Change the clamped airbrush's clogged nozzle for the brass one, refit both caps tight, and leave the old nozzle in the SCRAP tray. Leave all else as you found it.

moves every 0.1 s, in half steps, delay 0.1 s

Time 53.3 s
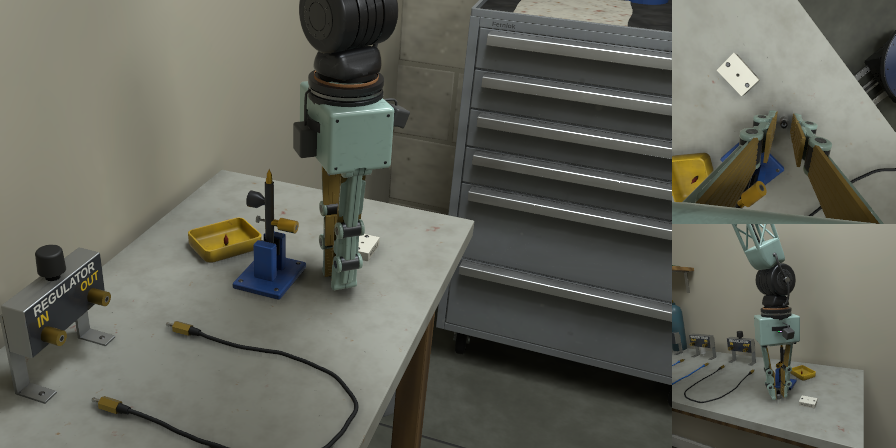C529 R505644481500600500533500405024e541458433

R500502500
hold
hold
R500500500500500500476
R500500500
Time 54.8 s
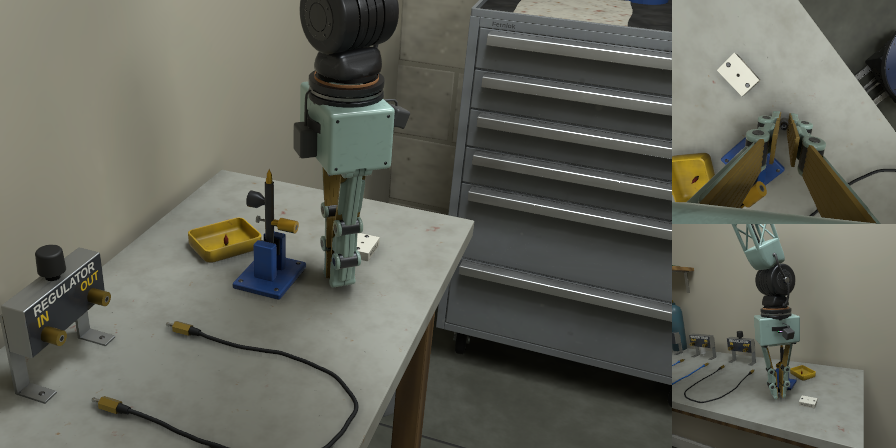C529 R505643481500600500533500405012e542457433

R488406502500480500500
R480396504497466499500
R470400506497448499500
R464408506497436499500
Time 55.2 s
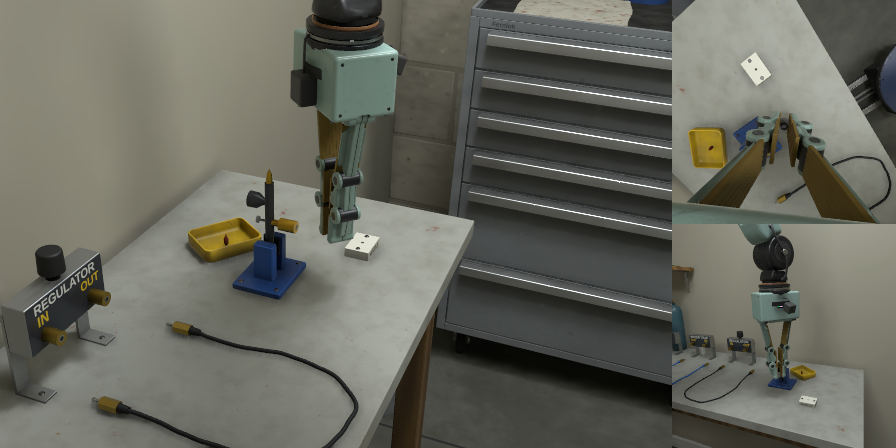C529 R503624481499600501546501411012e547445425

R460426507499428498500
R458442508500424500500
R456460506500424500500
R458468508500426500500
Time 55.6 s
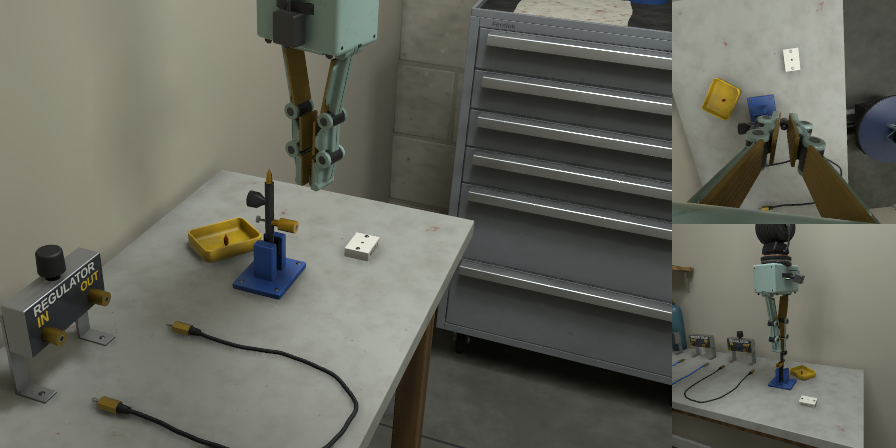C529 R495607482500600500584500445012e548439418

R460478507500428500500
R464486506498434501500
R468494504499444503500
R472500505501454502500
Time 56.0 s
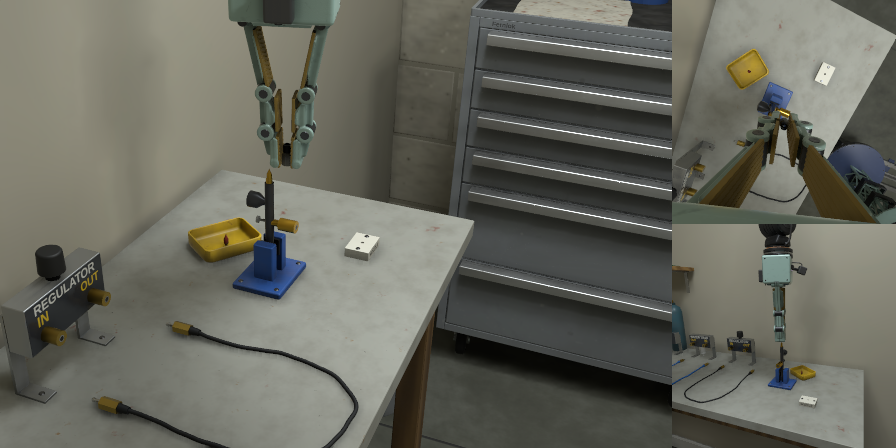C529 R486602483501600500600499495012e544440417

R482508502501466502500
R488510502501476502500
R494508502501488502500
hold
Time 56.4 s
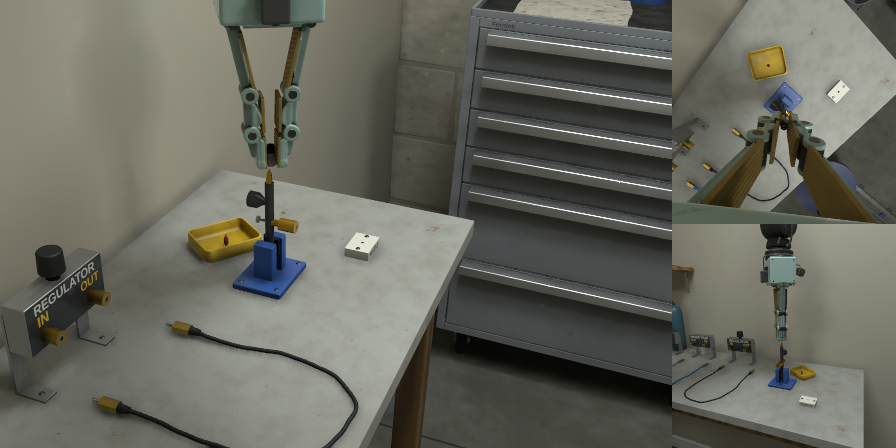C529 R482603484500600500597500523012e542442417

hold
hold
R500508500
R500516500
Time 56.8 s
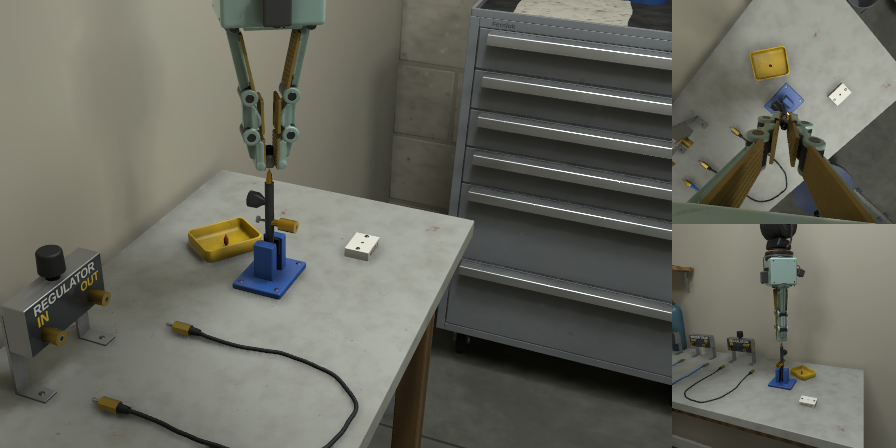C529 R481603484500600500597500524012e542442417

R500520500
R500516500
R500514500
R500512500
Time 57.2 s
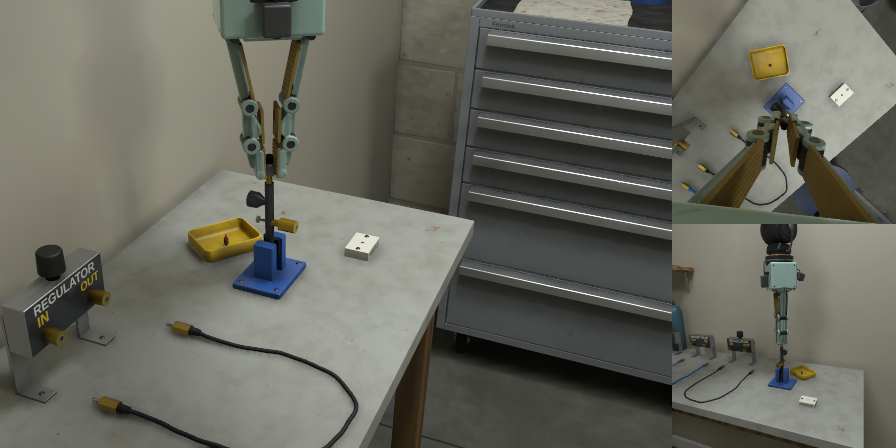C529 R481607484500600500597500524012e541444419

R500508500
R500506500500506500500
R500502500500534500500
R500502500500564500500
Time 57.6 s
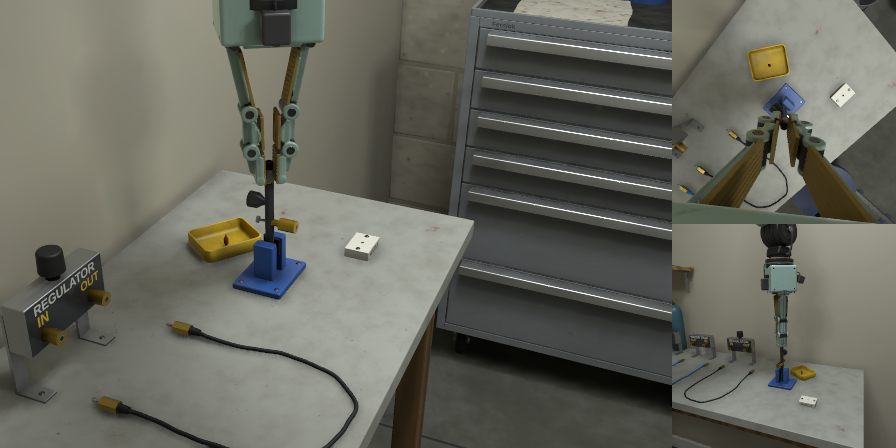C529 R481608484500600500597500522012e540445419

R500502500500580500500
R500502500500584500500
R500502500500584500500
R500500500500562500500
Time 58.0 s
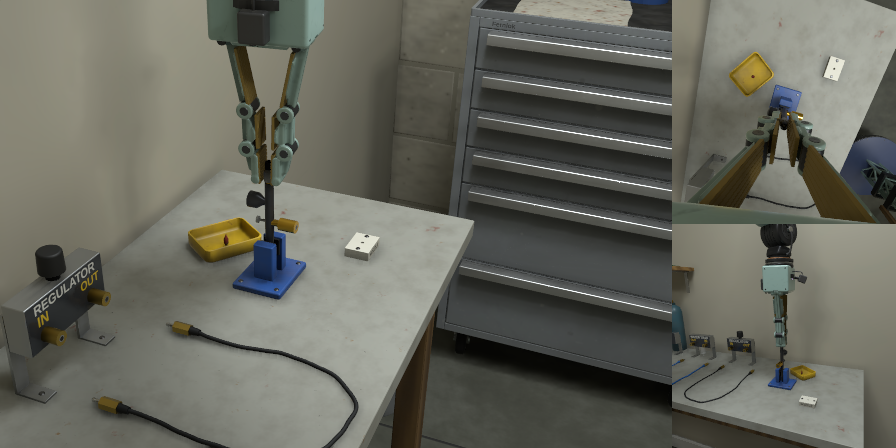C529 R481608484500600500595500470012e540445419

R500496500500528500500
hold
hold
R500496500500534500500
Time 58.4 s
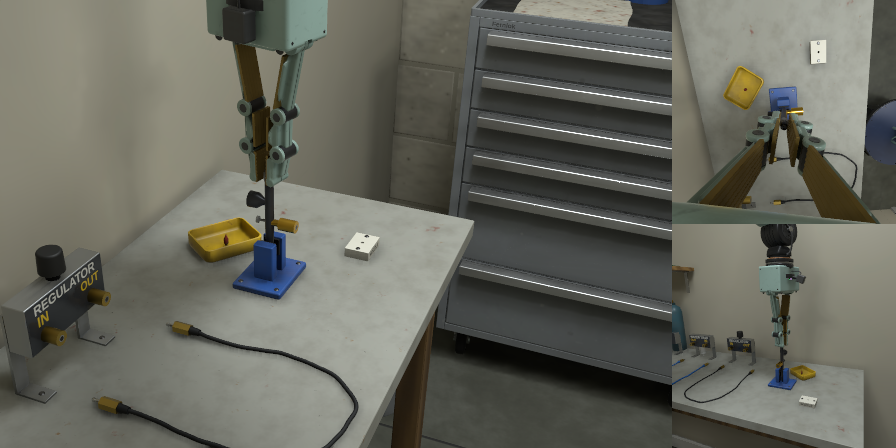C529 R481608484500600500583500444012e540445419

R500496500500568500500
R502496499500582500500
R502496499500584500500
R502498499500584500500
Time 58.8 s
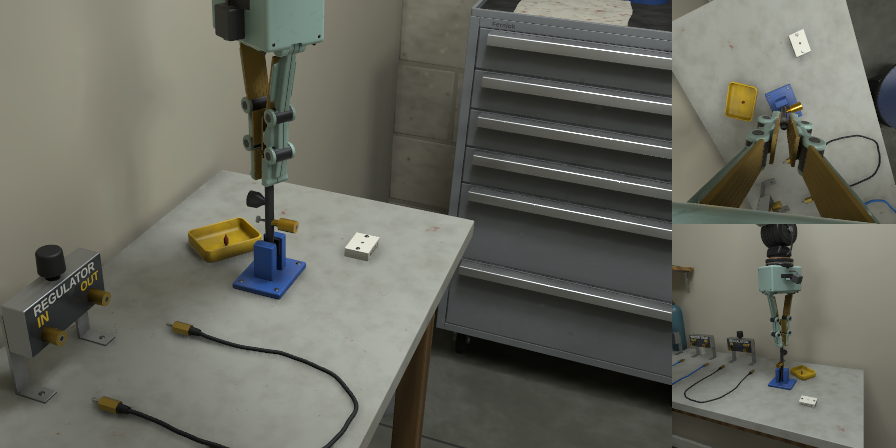C529 R481608484500600500555500417012e540445419

R500498500500584500500
R500498500500584500500
R502498499500584500500
R502500499500582500500
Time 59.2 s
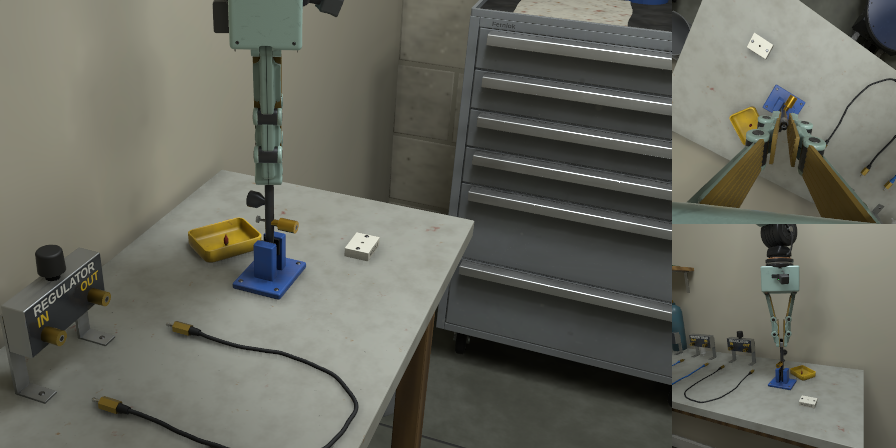C529 R481608484500600500496500400012e540445419

R502500499500582500500
R502500499500584500500
R502500499500584500500
R500500500500582500500
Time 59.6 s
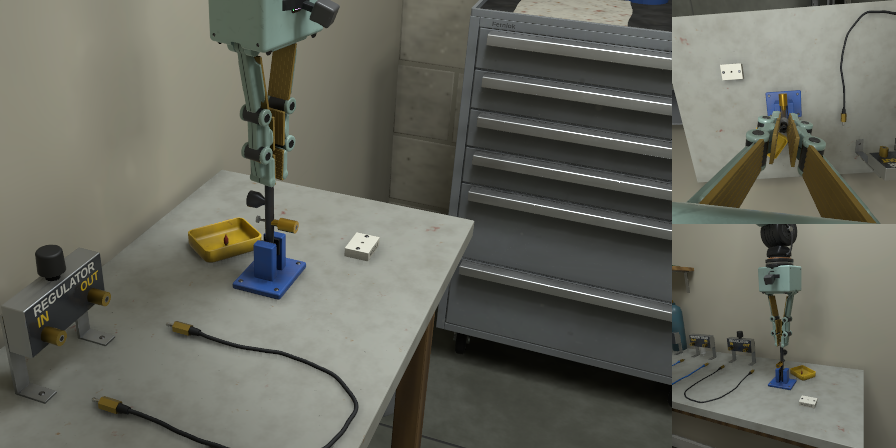C529 R481608484500600500438500421012e541445419

R500500500499584498500
R500500500500584500500
R502500499500584500500
R502500499500582500500
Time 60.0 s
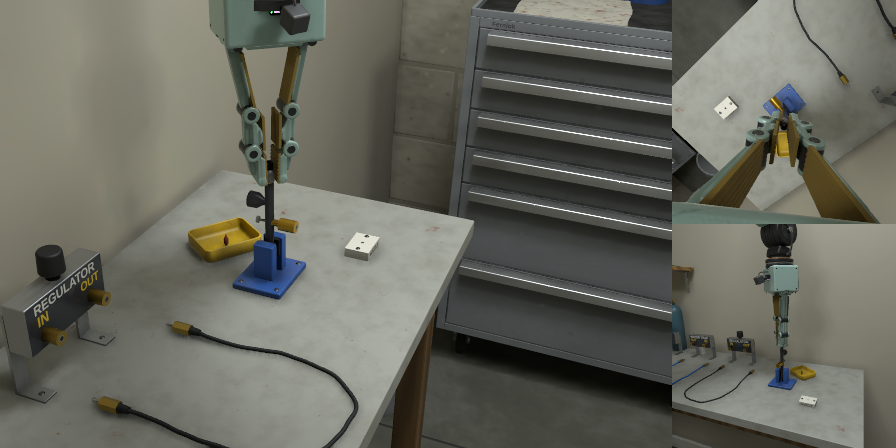C529 R481609484500600500404500472012e540445419

R500500500499582498500
R500500500500584500500
R500500500500584500500
R500500500500584500500
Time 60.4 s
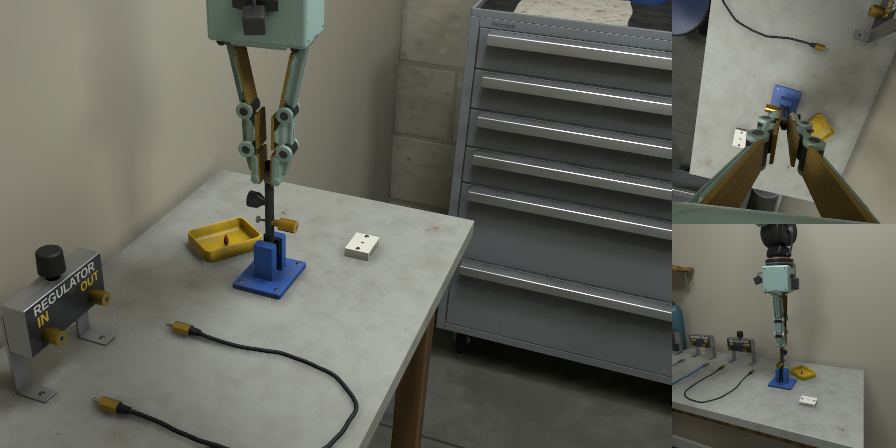C529 R481609484500600500405500532012e540445419

R500500500500582500500
R500500500500582500500
R500500500500582500500
R500500500500584500500
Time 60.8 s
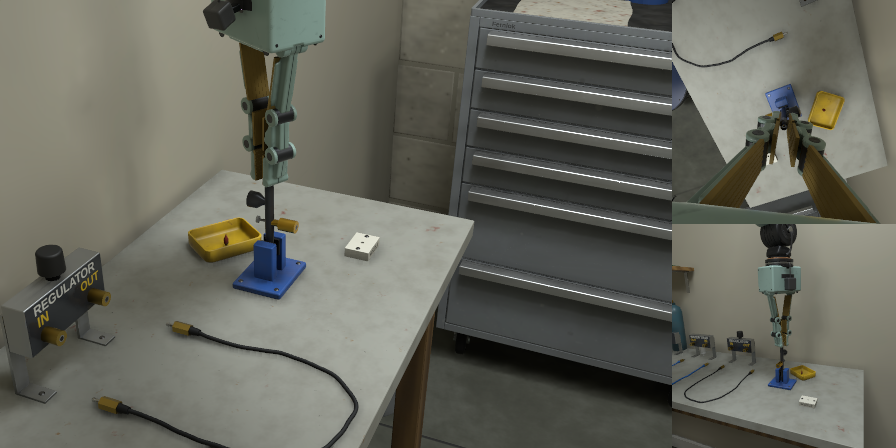C529 R481609484500600500442500581012e540445419

R500500500500584500500
R500500500498584501500
R500500500500566500510
R500500500501532502507
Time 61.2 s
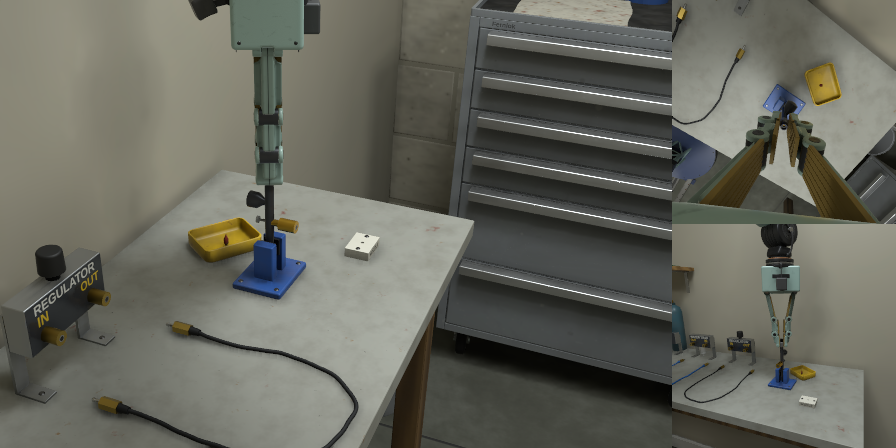C529 R481609484500600499500501600012e540445419

R500500500500508500500
hold
hold
hold
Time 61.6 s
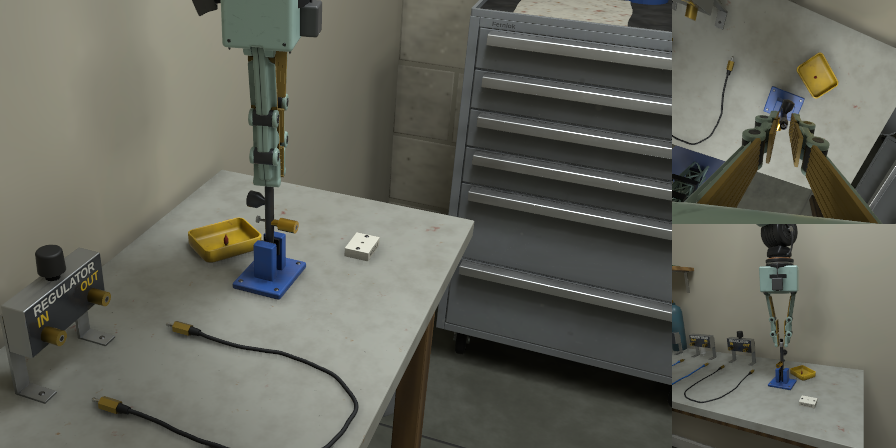C529 R481609484500600500515500599019e540445419

R500500500500482500500
R500500500500448500500
R500500500500426500500
R500500500500418500500
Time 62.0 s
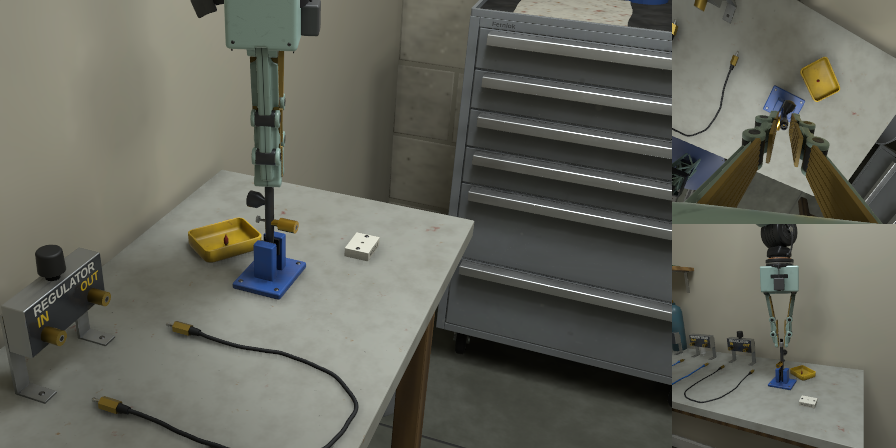C529 R481609484500600500498500600019e540445419

R500500500500418500500
R500500500500418500500
R500500500500418500500
R500500500500416500500
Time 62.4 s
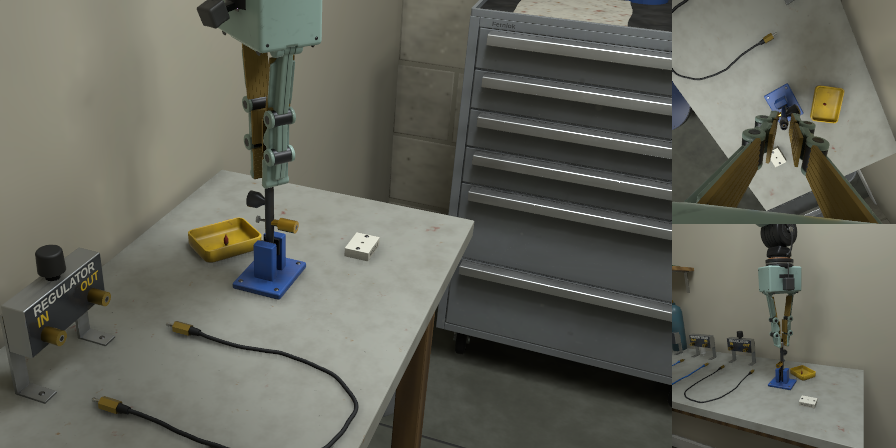C529 R481609484500600500441500581019e540445419

R500500500500416500500
R500500500500418500500
R500500500500420500500
R500500500500418500500
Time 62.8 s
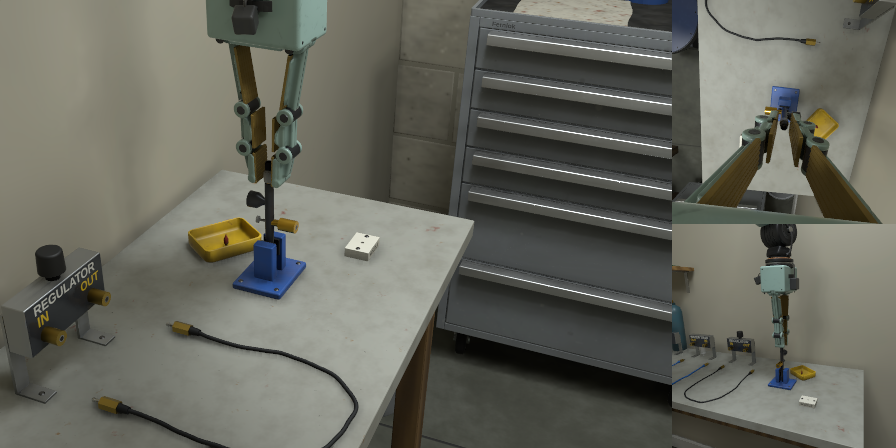C529 R481609484500600500405500532019e540445419

R500500500500418500500
R500500500500418500500
R500500500500418500500
R500500500500418500500
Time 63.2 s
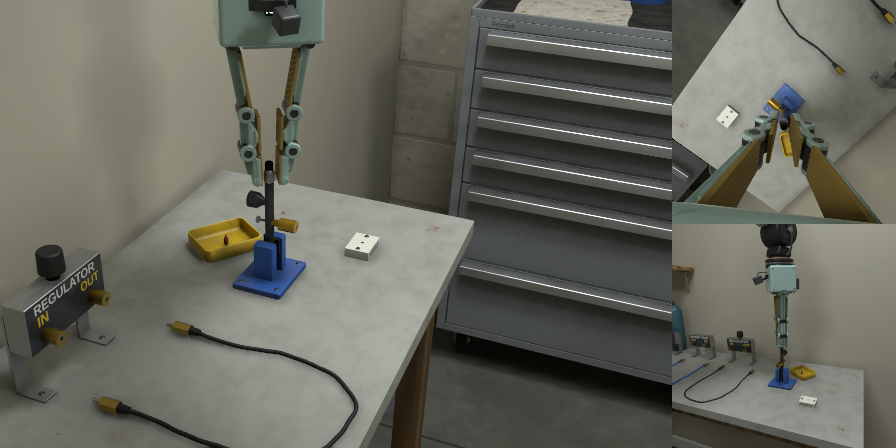C529 R481609484500600500404500472019e540445419

R500500500500418500500
R500500500500418500500
R500500500500418500500
R500500500500418500500
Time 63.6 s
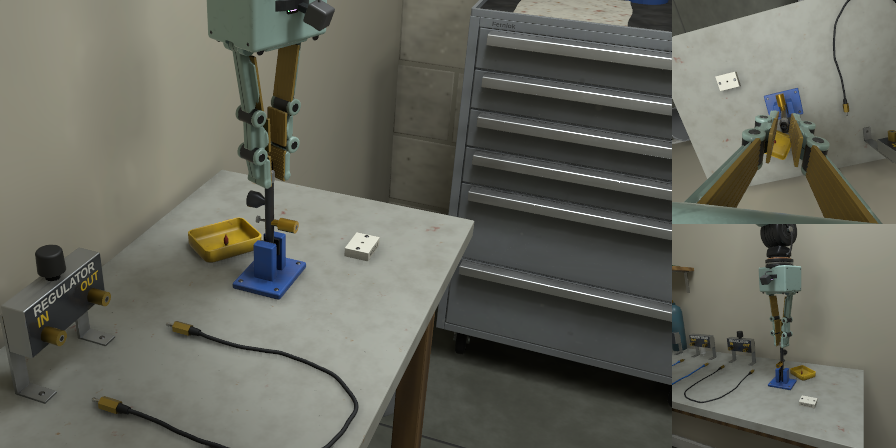C529 R481609484500600500438500422019e540445419

R500500500500418500500
R500500500500418500500
R500500500500418500500
R500500500500418500500
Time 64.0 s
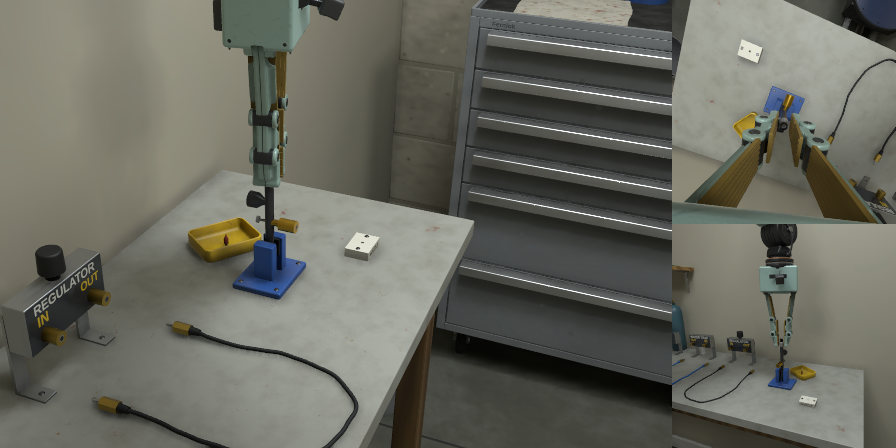C529 R481609484500600500494500400019e540445419

R500500500500418500500
R500500500500418500500
R500500500500418500500
R500500500500418500500
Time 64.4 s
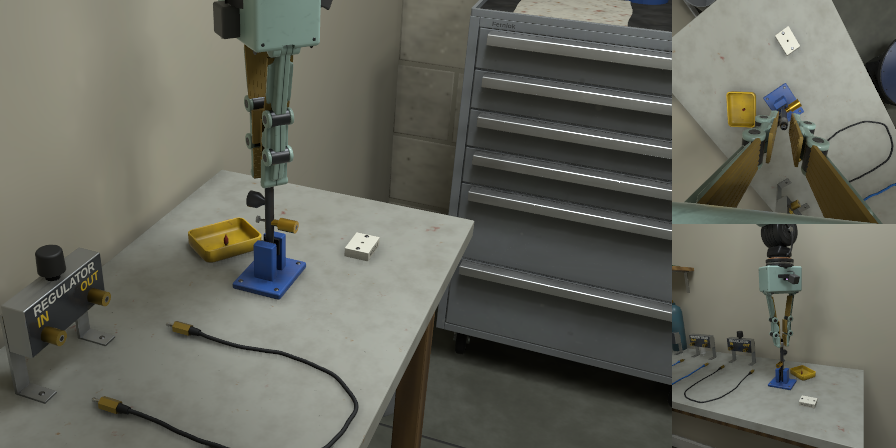C529 R481609484500600500552500415019e540445419

R500500500500418500500
R500500500500418500500
R500500500500418500500
R500500500500418500500
